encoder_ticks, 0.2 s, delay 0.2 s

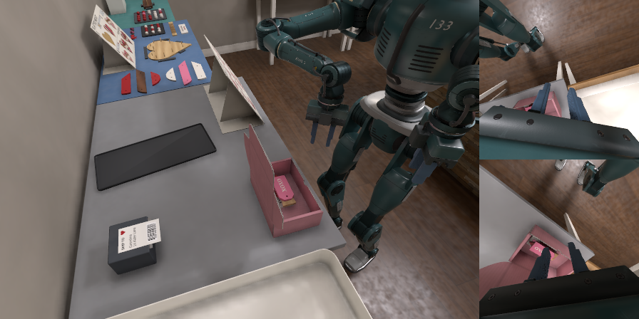R joints 80 25 -93 120 71 -84 56, 354 -17 181, 13 10 -99, -64 76 -1, 35. L joints 102 69 -92 130 99 -93 17, 338 256 287, 0 -2 -100, 70 71 -1, 34. Torso joints 491. Base. Camera 858 430 756, -31 -63 -71, -87 49 -5
2961,2327,995,3410,2853,1098,2684,35,3206,2835,997,3531,3175,990,2239,34,491,0,0,2048

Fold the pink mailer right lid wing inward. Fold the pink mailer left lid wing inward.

2961,2327,995,3410,2854,1098,2684,35,3206,2835,997,3531,3175,990,2239,34,491,0,59,1970
